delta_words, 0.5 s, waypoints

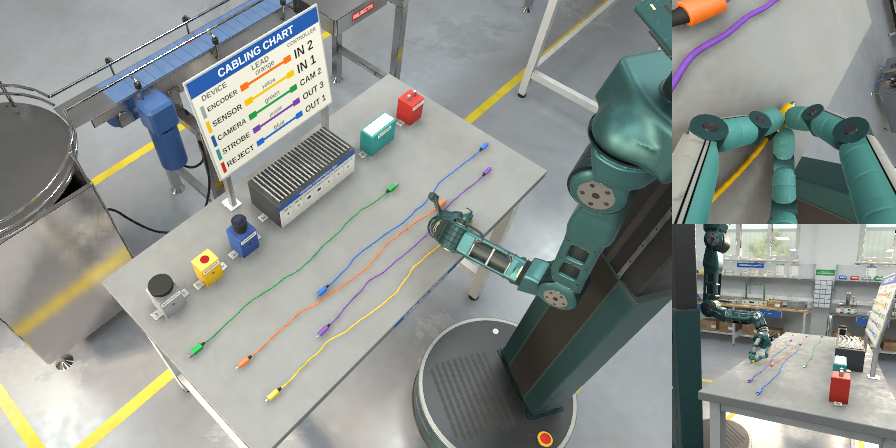R 359 1292 914, 58 60 55, 81 -40 -43, 5, tips 0 -10 150, 8 5 152, -11 6 151. Base. Camera 1311, 0 82 58, 100 0 0

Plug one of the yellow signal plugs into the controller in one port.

R left 14 up 25 away 7 tipnear 1 ccw 10 tipleft 1 open 12t500525483i500500500m533481472 B500500500
